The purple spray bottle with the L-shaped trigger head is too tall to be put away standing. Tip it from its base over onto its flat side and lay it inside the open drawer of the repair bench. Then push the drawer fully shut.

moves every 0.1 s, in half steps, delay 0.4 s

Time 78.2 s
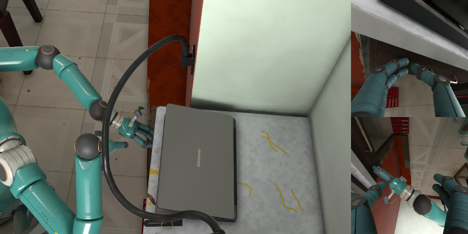C556 R451809424512586549401514498098t500442646i512557647m488556647e440811341 L490837445586543472490460409004t500511646i512490647m488490647e387805514

L511496498i500498501
hold
L513496498
L515496499
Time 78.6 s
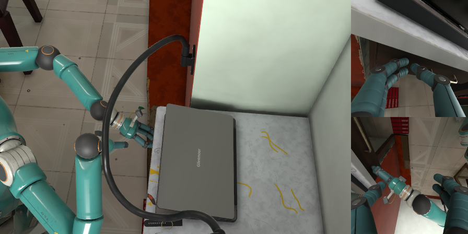C556 R451809424512586549401514498098t500442646i512557647m488556647e440811341 L491837445586543472490460409004t500511646i512491646m488490647e387805514

Li500497503
L515494497
L502502500500500500500
Li500496504
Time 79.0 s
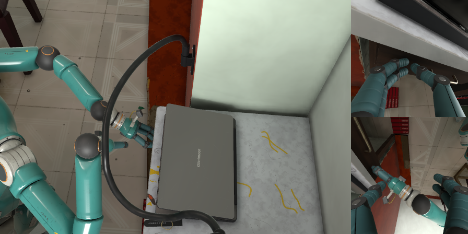C556 R451809425512586549401514498098t500442646i512557647m488556647e440811341 L491837445586543472490460409004t500511646i512491645m488490647e387805513

hold
L504500499i500495503
hold
Li500494503
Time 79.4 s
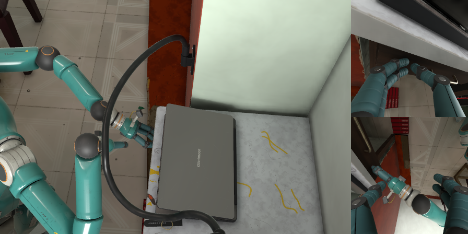C556 R451809424512586549401514498098t500442646i512557647m488556647e440811341 L491837445586543472490460409004t500511646i512491646m488490647e387805513

L494502499
L473500501
L450500504t500508500i500490500m500492500
L432498505t500516500i500486498m500484500
L430500504t500517500i500487498m500483500
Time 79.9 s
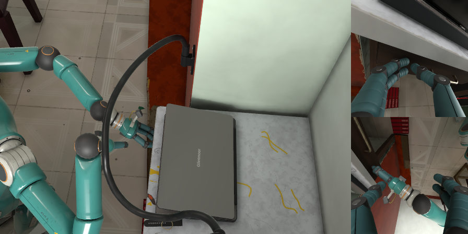C556 R451809424511586549401514498098t500442646i512557647m488556647e440811341 L490837445586543472490460409004t500511646i512491647m488490647e387805513

L438500504i500491498
L457500502
L482500500
hold
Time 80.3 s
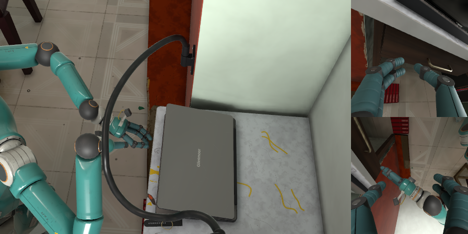C556 R451809424511586549401514498098t500442646i512557647m488556647e440811341 L479838446586543472490460409024t500521646i512479648m488481647e384808521

hold
L500500500
R501490496503498495500t500503500m500499500 L500496502e502486502
R504474489511496488500t500509500i500496500m500495500 L502488509502500500500e501480504
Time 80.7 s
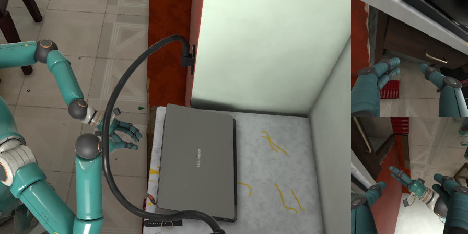C556 R451809424511586549401514498098t500442646i512557647m488556647e440811341 L471838446586543472490460409040t500529646i512472646m488472647e382810526

R505462483518494481500t500505500i500498500m500497500e485522493 L504482513506498501500
R507456477521492476500t500503500i500496500m500495500e475522483 L504478513506498499500
R507456473522492472500i500496500m500495500e469524482 L504476513506498499500
R509458473522492472500m500495500e479542494 L505472515506498499500
R512464472522490470500t500502500i500496500m500495500e483552505 L507470518506498501500
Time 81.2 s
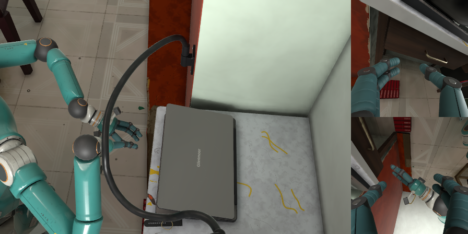C556 R452806423514584552402519497094t500445646i512556647m488555647e440812341 L471837447586543472490461409040t500529646i512472646m488472647e382808527

R514470470522492470500t500503500i500496500m500495500e482560509 L508470520508498502500
R515480468522492470500t500509500i500496500m500495500e470562506 L509466518508498500500
R516490469520492469500t500503500i500496500m500495500e459562502 L509464518509498498500
R522498470518496469500t500508500i500495500m500495500e459568510 L511462518511498498500
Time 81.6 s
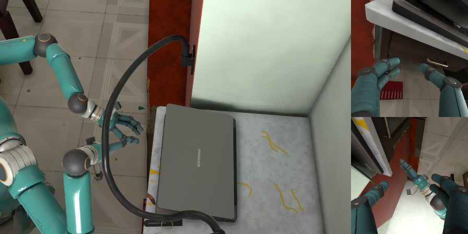C556 R454796418526570567408539496086t500448646i512552647m488549647e434819338 L472831450586544476492465407040t500529646i512472646m488472647e382802528

R526504471519498467500m500495500 L513460519510496500500
R533514476517498465500t500508500i500490500m500495500 L513460519512496500500
R544522486513502464500t500504500i500495500m500495500 L515460517513496498500
R557522501509506465500t500504500i500495500m500495500 L520462514511496498500
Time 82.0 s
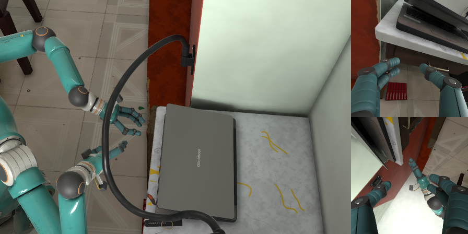C556 R457791411536550579420560498075t500454646i512548647m488544647e428832339 L474824455587545480493471405040t500529646i512472646m488472647e382795529

R574520519505512466500t500505500i500495500m500495500 L524464513511496498500
R587512536499518473500t500505500m500495500 L530468512513496496500
R588500550489524484500t500505500i500495500m500495500e542494527 L535476511513496496500
R578492550483528495500t500504500i500495500m500496500 L535484509513496498500
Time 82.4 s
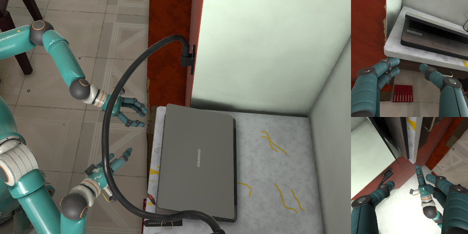C556 R465794406546529584438578507061t500461646i512540647m488538647e421850348 L477815459588546487496480402040t500529646i512472646m488472647e382787528

R559490542478528506500i500495500m500497500 L535488509511496498500
R539496530475528513500t500506499i500496499m500496499 L533492507509498498500
R524506521475526515500t500501500i500497500m500499500 L532498504509498498500
R510514512476524518500 L530502502509498498500
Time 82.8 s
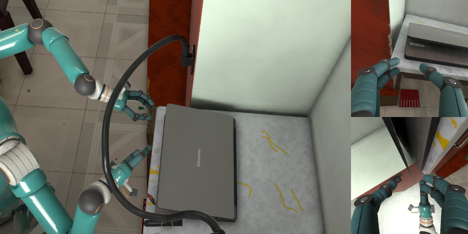C556 R484796413560520577456589512051t500466646i512535647m488533647e425855358 L483808462589545493498489401040t500529646i512472646m488472647e384781523

R499514506476524520500 L528504502509498498500
R502510502477524514500 L524504503506498499500
R514508501477524504500 L520506502506498499500
R525506499479522494500 L516506499
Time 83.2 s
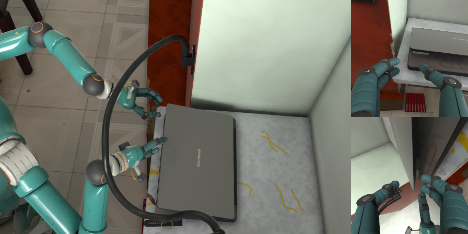C556 R494796420572537559451587505042t500471645i512531646m488529646e437841354 L491806464589545499501496400040t500529646i512472646m488472647e386780517

R527502499482516488500 L514506501504498499500
R524500501484512487500 L512504500
R518500502488508487500 L510502500502500498500
R512500502493504493500 L506502499502500498500
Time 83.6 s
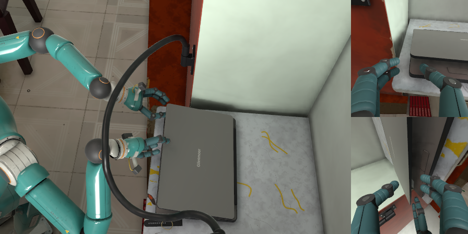C556 R495799420577552537444583500044t500469646i512530647m488530647e444826351 L496807464590544503502502400040t500529646i512472646m488472647e388780512

hold
hold
R500500500500500500500
hold
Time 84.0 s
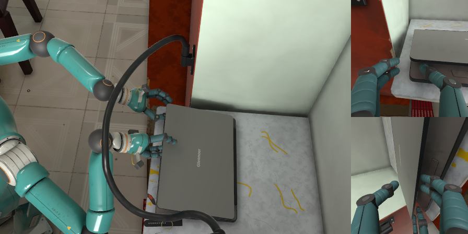C556 R501799420585548522452587496044t500469646i512530647m488530647e446820350 L499808464590543504503504400040t500529646i512472646m488472647e389781509

L500502500
L500506500
L500508500
L500508500
L500508500
L500506500
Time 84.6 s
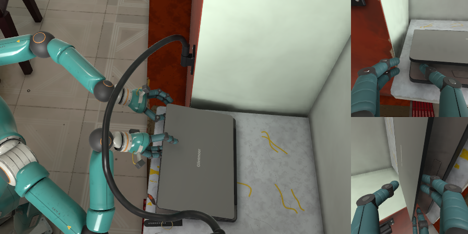C556 R501799420585547521453588495044t500469646i512530647m488530647e446819350 L500808464590543505503505400040t500529646i512472646m488472647e389782508

L500504500
L500504500
L500504500
L500504500
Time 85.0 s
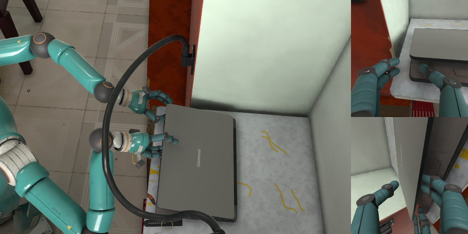C556 R501799420585547521453588495044t500469646i512530647m488530647e446819350 L500810464590543505503505400040t500529646i512472646m488472647e389782508

hold
L500502500
L500504500
hold
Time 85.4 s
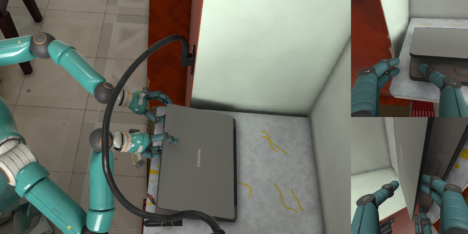C556 R501799420585547521453588495044t500469646i512530647m488530647e446819350 L500811464590543505503505400040t500529646i512472646m488472647e389783508

L500504500
hold
L500506500
hold
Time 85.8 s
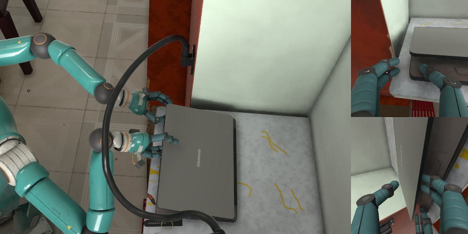C556 R501799420585547521453588495044t500469646i512530647m488530647e446819350 L500812464590543505503505400040t500529646i512472646m488472647e389783508

L500508500
L500510500
hold
L500512502
L500500500t500501500
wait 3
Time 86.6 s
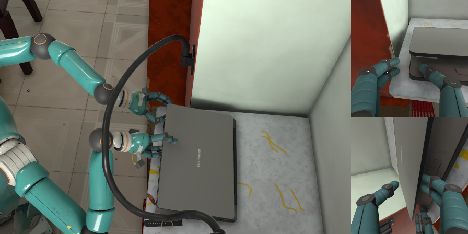C556 R501799420585547521453588495044t500469646i512530647m488530647e446819350 L500812464591542504503504400040t500529645i512472646m488472647e389784509

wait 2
R500496500 L500504500
R502490500500498498500 L500508500
R504482501498496498500
R506476499499494496500 L500510502
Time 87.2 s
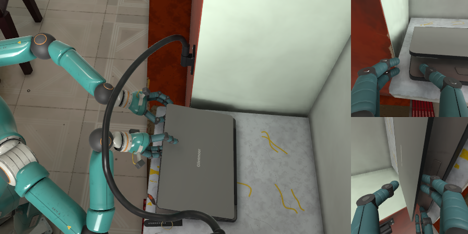C556 R501799420585547521453588495044t500469646i512530647m488530647e446819350 L500812464590543505503505400040t500529645i512472646m488472647e389784508

R508466500501492494500
R508456500502492490500
R511446498503490486500m500492499
R511438496504490482500i500485498m500486498
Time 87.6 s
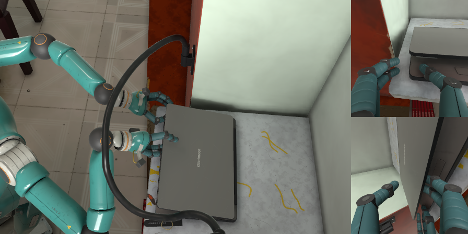C556 R502796420586547523454588493044t500469646i512531647m488531647e446818350 L500812464590542505503504400040t500529645i512472646m488472647e389784508

R513438495507490477500i500481498m500483498
R515444495511490474500i500479497m500481497
R518446493514492470500i500476496m500479496
R520444494516496469500i500475496m500479496
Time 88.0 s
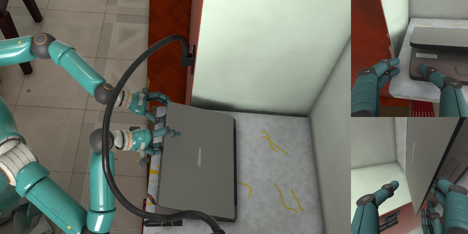C556 R503788420586541529460591491057t500469646i512543648m488542648e447818350 L500812464591542504503504400040t500529645i512472646m488472647e389784509

R522448494518500469500i500475496m500479496
R522452494520502471500i500476496m500481496
R521454496517504475500i500476495m500482496
R521456496516504479500
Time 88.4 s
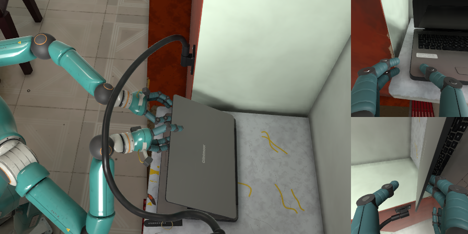C556 R507777419590521538479598498050t500469646i512538647m488535647e445824351 L500812464591542504503504400041t500530645i512472646m488472647e389784509

R519460498513504484500i500478495m500486496 L498510502
R515466499509504487500i500478495 Lt500499501
R508474500m500488497
Ri500478495m500490498
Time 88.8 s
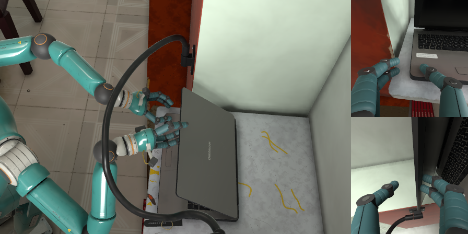C556 R511771418593504537492599508044t500469646i512533646m488528646e445829353 L500812464591542504503504400041t500530645i512472646m488472647e389784509

Rm500491498 Lt500499500
Rm500492498
Rm500494499 Lt500499499
R505482497504502493500i500478494 L498514502
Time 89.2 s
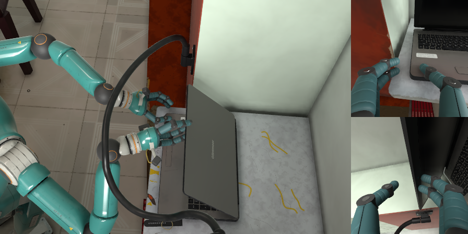C556 R513767418594499535497599513042t500469646i512531647m488526645e446830355 L500812464591542504503504400041t500530646i512472646m488472647e389784509

R511478496505502493500m500495499 L498516502t500498499
R519474496505502493500m500496499 L498516502
R525470495507504493500m500497499
R532466492507506493500m500498500
R541464490509506494500m500499500
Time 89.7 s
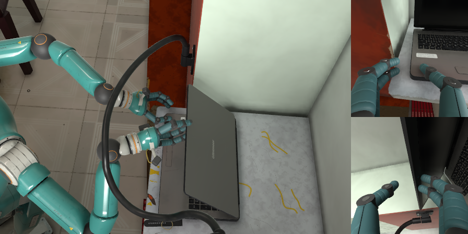C556 R513767417594498535497599514042t500469646i512531647m488526646e446830355 L500812464591542504503504400041t500530646i512472646m488472647e389784509

R547464489509508496500m500500501 Lt500497499
R549466487506508499500m500502500
R551468488506506499500m500504501 Lt500496499
R551470488508506500500m500505501 Lt500495499
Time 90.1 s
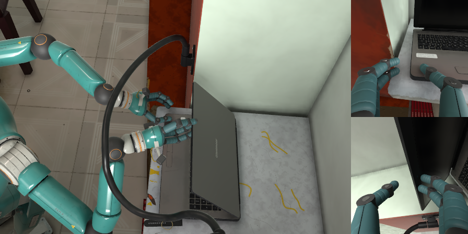C556 R518763417594495533498598519042t500469646i512531647m488525645e448828357 L500812464591542504503503400041t500530646i512472646m488472647e389784509

R549474489506506499500e513470505 Lt500494499
R545478491504504499500i500482496m500502500e510474502
R536484491504504499500i500483497e507482504 Lt500493499
R530486492i500485498
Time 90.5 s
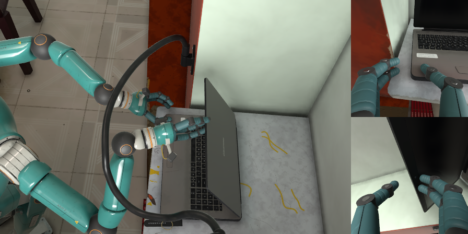C556 R526757415596495529497597525041t500469646i512528646m488526646e452822360 L500812464591542504503503400043t500532646i512472646m488472647e389784508

R522490494503502496500i500487498 Lt500493499
R513494496501502496500i500488498 Lt500493499
Ri500489499
Ri500490499
